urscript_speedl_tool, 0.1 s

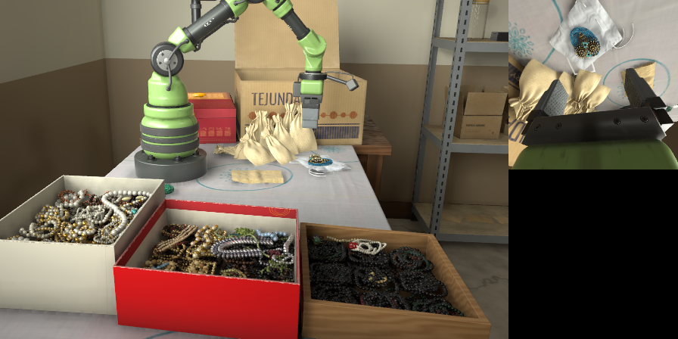R 150 259 1222, 0 100 0, -16 0 -99, 94. Camera 383, 0 31 95, 100 -1 0

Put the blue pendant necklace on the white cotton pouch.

halt
